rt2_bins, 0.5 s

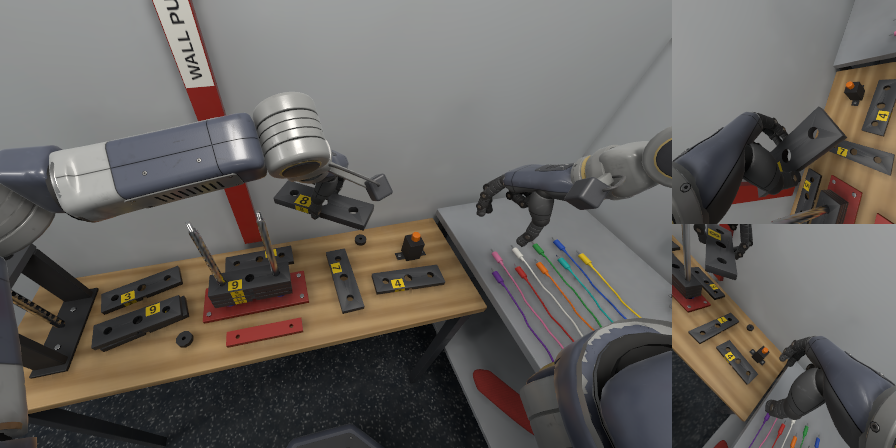R 373 -373 1052, 0 1 -100, 97 26 0, 63, tips 16 7 125, 24 86 126, 6 86 126, -10 40 66, -22 39 59. L 491 -79 1056, 15 15 -98, -80 60 -3, 49, tips 16 -15 125, 24 -78 126, 6 -78 125, -10 -42 56, -22 -41 51. Base. Head -12 48. Camera 111 -19 1416, 66 -14 -74, -22 -98 0

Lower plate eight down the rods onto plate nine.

0 128 128 128 128 128 128 87 128 128 128 128 128 128 128 128 128 128 128 128 128 128 128 129 196 155 129 128 200 165 128 128 128 128 128 128 128 128 128 128 128 128 128 128 128 128 128 128 128 128
